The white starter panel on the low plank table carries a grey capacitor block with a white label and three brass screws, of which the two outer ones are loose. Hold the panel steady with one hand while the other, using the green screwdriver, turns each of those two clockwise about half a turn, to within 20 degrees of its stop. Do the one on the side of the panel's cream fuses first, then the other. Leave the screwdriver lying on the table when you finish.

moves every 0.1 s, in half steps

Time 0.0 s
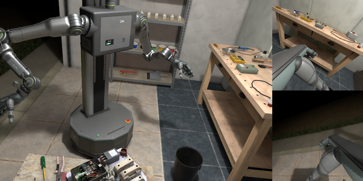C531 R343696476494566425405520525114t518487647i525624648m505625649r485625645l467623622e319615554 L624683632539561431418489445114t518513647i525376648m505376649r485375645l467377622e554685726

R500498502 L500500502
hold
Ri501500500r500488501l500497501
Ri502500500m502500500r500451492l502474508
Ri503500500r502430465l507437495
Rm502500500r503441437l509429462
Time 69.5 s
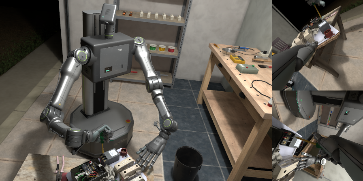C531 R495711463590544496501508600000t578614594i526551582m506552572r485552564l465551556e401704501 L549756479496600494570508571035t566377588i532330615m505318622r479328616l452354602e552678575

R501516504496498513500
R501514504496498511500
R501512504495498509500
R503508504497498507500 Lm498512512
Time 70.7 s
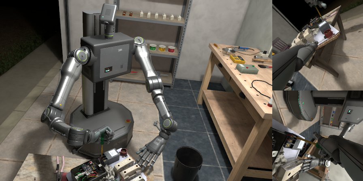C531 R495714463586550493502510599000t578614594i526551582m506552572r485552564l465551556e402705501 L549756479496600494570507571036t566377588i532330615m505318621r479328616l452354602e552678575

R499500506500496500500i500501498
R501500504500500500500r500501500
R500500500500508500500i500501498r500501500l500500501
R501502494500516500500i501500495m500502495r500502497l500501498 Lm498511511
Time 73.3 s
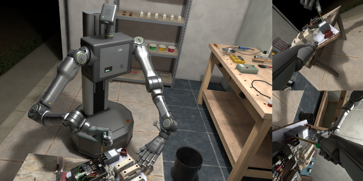C531 R487715450548551429579510561000t578614595i527551582m506552572r485552564l465551554e378711514 L548755479496600494570507572035t566377588i532330615m505318621r479328616l452354602e552678575

R478500492498552498500
R479500494498550498500
R477500496498550498500
R477500496498550498500 Lm499513513
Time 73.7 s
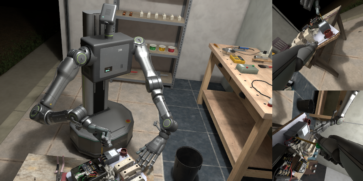C531 R483715448527551418592510537000t578614595i527551582m506552572r485552563l465551554e379715517 L548755479496600494570507572035t566377588i532330615m505318621r479328616l452354602e552678575

R477500496498552500500
R477500498498552500500
R478500500496552501500 Lm499512512
R476500502496552501500
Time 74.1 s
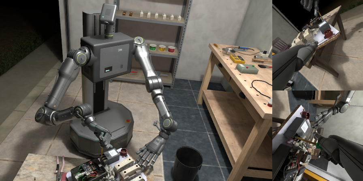C531 R478715447504551414599510510000t578614595i527551582m506552572r485552564l465551554e386722521 L549755479496600494570507572035t566377588i532330615m505318621r479328616l452354602e552678575

R476500504498552500500
R477500506498552500500
R477500508498552500500
R477500510498552500500 Lm499512513
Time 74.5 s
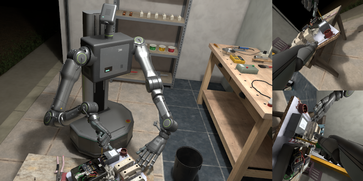C531 R473715448480551416598510483000t578614595i527551582m506552572r485552564l465551554e397729525 L549755479496600494569507572035t566377588i532330615m505318621r479328616l452354602e552678575

R478500512498554502500
R480500514498554502500
R480500514498552502500 Lm499512512
R482500515498552502500
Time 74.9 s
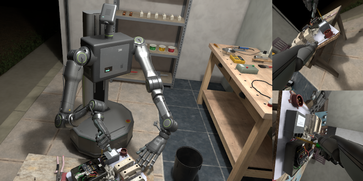C531 R469715450458551425589510456000t578614595i527551582m506552572r485552564l465551554e412735529 L549755479496600494569507572036t566377588i532330615m505317622r479328616l452354602e552678575

R483500517498552502500
R485500519498552502500
R485500521498552502500 Lm499511511
R487500520500550502500 Lm499510510
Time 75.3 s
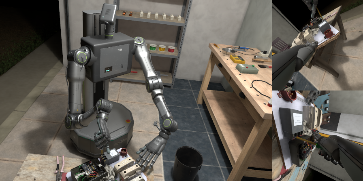C531 R465715453439551439574510433000t578614595i527551582m506552572r485552564l465551554e426738533 L549755479496600494569507572035t566377588i532330615m505318622r479328616l452354602e552678575

R489500520500548502500
R491500518500540502500 Lm499510510
R494500515498532502500r500501497
hold
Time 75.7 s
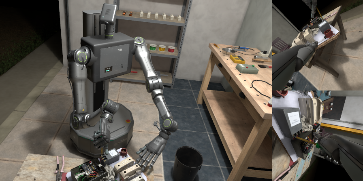C531 R462715456427551455557510419000t578614595i527551582m506552572r485552564l465551554e436738535 L549756479496600494569507572036t566377588i532330615m506317621r479328616l452354602e552678575

R499500506500512502500
Lm498511510
hold
hold
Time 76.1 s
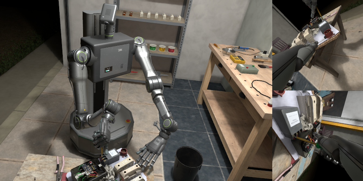C531 R462715457425550458554510416000t578614595i527551582m506552572r485552564l465551554e438738535 L549756479496600494569507572036t566377588i532330615m505317621r479328616l452354602e552678575

Lm498511511
R501500504500506502500 Lm498512512
R499500506500510502500
R498502511500520502500
R496502515500532502500 Lm499513513
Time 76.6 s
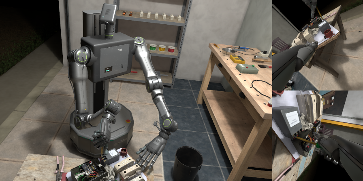C531 R462715457423550461550510414000t578614595i527551582m506552572r485552564l465551554e439738535 L549756479496600494570507572036t566377588i532330615m505318621r479328616l452354602e552678575

R495502519500540502500
R497500521500542502500
R497500519500538502500i500500495
R498500514500532502500
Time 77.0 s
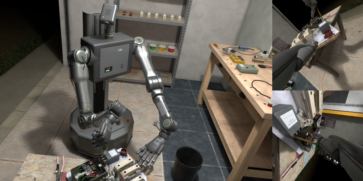C531 R461715461417550477532510406000t578614595i526551582m506553572r485553564l465551554e446736535 L549755479496600494570507572035t566377588i532330615m505318621r479328616l452354602e552678575

R500500510500522502500
Lm499512513
hold
hold
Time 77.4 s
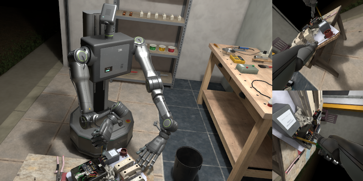C531 R460715462415550484524510403000t578613595i526552582m506553572r485553564l465551554e448735534 L549755479496600494569507572035t566377588i532330615m505318622r479328616l452354602e552678575

Lm499512512
Lm499511511
R501502504 Lm499510511
R501500508498508502500
R502500514496514503500 Lm498512511
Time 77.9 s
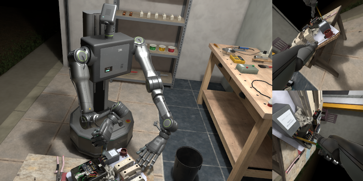C531 R460715462415550485523509403000t578613594i526552582m506553572r485553564l465551554e448735535 L549756479496600494569507572036t566377588i532330615m506317622r479328616l452354602e552678575

R506500521490522504500 Lm498515514
R507500529485530505500 Lm498514513
R508500535483534505500 Lm498511510
R510500533483534505500
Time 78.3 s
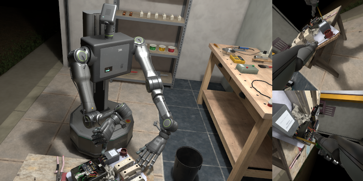C531 R461714467412548493509501400000t578613594i526552582m506553572r484553564l465551554e453735538 L549755479496600494570507572035t566377588i532330615m505318622r479328616l452354602e552678575

R509502529487528504500 Lm499510509
R508502521490522504500
R504502513494514503500 Lm499511511
hold
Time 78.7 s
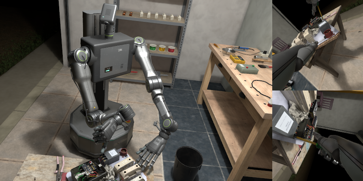C531 R462714470411546498499495400000t578613594i526552583m506553572r484553564l465551554e457735541 L549756479496600494569507572035t566377588i532330615m505318621r479328616l452354602e552678575

hold
Lm499512513
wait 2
R502500500502498502500 Lm499512512
R502498498502492502500
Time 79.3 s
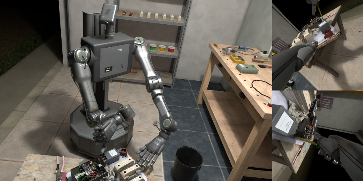C531 R462714470411546498499495400000t578613594i526552583m506553572r484553564l465551554e457735541 L549755479496600494569507572036t566377588i532330615m505317621r479328616l452354602e552678575

R501498492503482504500r501501497
R502498489503476506500
R502498489503476506500
R501498492503480504500
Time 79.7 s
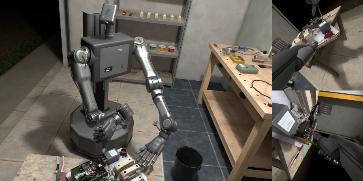C531 R462714468411544490509496401000t578614594i526551582m506553572r485552564l465551554e455737544 L549755479496600494569507572035t566377588i532330615m505318622r479328616l452354602e552678575

R501496496
R500494498m500502496 Lm499511511
R500490500
R500486500500496500500
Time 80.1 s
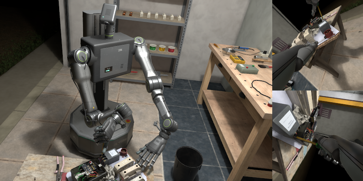C531 R462713467411543484516497401000t578614594i526551582m506552571r485552564l465551554e454738544 L549755478496600494569507572035t566377588i532330615m505318622r479328616l452354602e552678575

R502484498500488502500
R503484491501478504500
R504486485503468506500i500500497m500502497l500500499
R503486479505458505500
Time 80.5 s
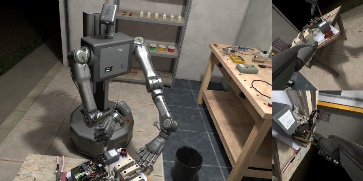C531 R462711466413542476525498403000t578614594i526551582m506552571r485552563l465551554e453739545 L549755479496600494569507572035t566377588i532330615m505318622r479328616l452354602e552678575

R504486475507454503500i500501499m500501500r500500501l500500501
R504486475509452503500i500501498 Lm498511510
R508486474509452503500
R508488474509450503500i500501498m500501499l500500501
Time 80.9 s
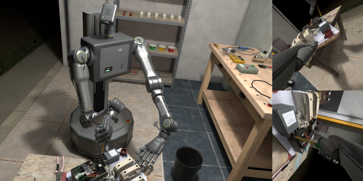C531 R463709461419542458546502411000t578614595i526551583m506552573r485552564l465551555e445740543 L549756479496600494569507572035t566377588i532330615m505318621r479328616l452354602e552678575

R510490474508450501500i501500495m500502495r500502497l500501498 Lm498511511
R510490474510450500500 Lm498512512
R510492476510452500500r500502497
R510494476510452498500
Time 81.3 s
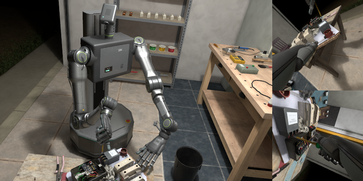C531 R465708456433543440569507428000t578614595i527551582m506552572r485552563l466551554e433739536 L549756479496600494570507572035t566377588i532330615m505318621r479328616l452354602e552678575

R512496478510450498500 Lm499512513
R513496480510450498500
R515498481510450498500 Lm499512512
R515498483508450497500
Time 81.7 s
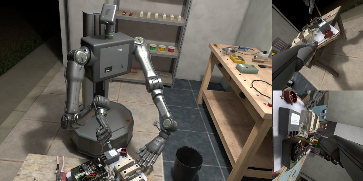C531 R469708451453547425587511452000t578614595i527551582m506552571r485552563l466551554e417734527 L549755479496600494570507572035t566377588i532330615m505318622r479328616l452354602e552678575

R518498485506450497500
R518496489506450497500
R521498492504450497500
R521498494504450497500 Lm499511511
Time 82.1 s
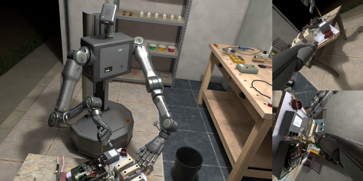C531 R473708448476549416597511478000t578614595i527551582m506552571r485552563l466551554e401727521 L549755479496600494569507572035t566377588i532330615m505318622r479328616l452354602e552678575

R522498496502450498500
R522498496502448498500
R520498499502448500500
R522496500502448500500
